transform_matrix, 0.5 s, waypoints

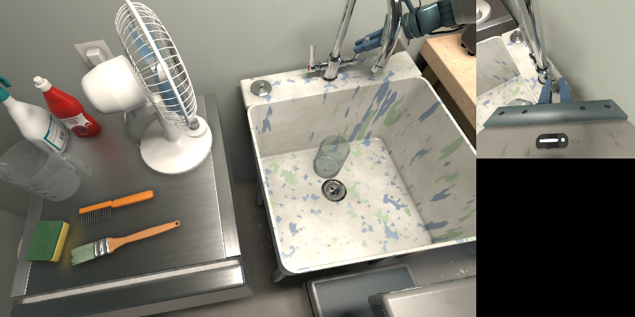R 778 26 964, 42 61 -68, 87 -49 9, 13. Camera 192 432 1515, 48 -1 -88, -16 -98 -7
matrix: 0.278 0.866 0.416 0.778 0.624 -0.491 0.608 0.026 0.731 0.091 -0.677 0.964; gripper: 0.013

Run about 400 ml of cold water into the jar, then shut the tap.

matrix: -0.261 0.872 0.414 0.758 0.802 -0.043 0.596 0.025 0.538 0.488 -0.688 0.957; gripper: 0.000
